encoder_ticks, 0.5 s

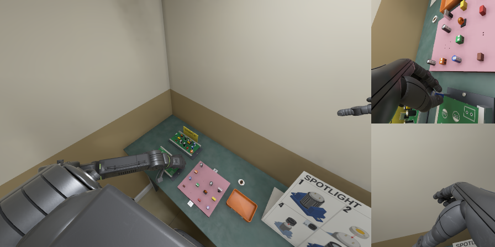R joints 142 62 -113 134 -111 68 -45, 480 -162 582, 46 58 -68, 77 -63 -1, 81, tips 13 -10 103, 18 89 104, 3 90 105, -11 90 102, -24 88 86. L joints -5 53 -35 111 28 -34 -12, 396 236 73, 25 19 -95, -61 79 -1, 5, tips 13 -29 104, 19 -45 105, 4 -48 105, -9 -36 47, -18 -35 43. Torso joints 907. Base. Camera 122 40 757, 60 34 -72, 49 -87 0
3661,2751,760,3574,790,2822,1533,81,13,-10,103,18,89,104,3,90,105,-11,90,102,-24,88,86,1997,2654,1645,3309,2363,1666,1913,5,13,-29,104,19,-45,105,4,-48,105,-9,-36,47,-18,-35,43,907,0,0,2048

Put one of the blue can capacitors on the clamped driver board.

3660,2750,760,3574,790,2822,1534,81,13,-10,103,18,89,104,3,90,105,-11,90,102,-24,88,86,1935,2536,1770,3267,2193,1583,2074,0,13,-40,101,19,-41,103,5,-41,102,-9,-36,47,-18,-34,44,907,0,0,2048
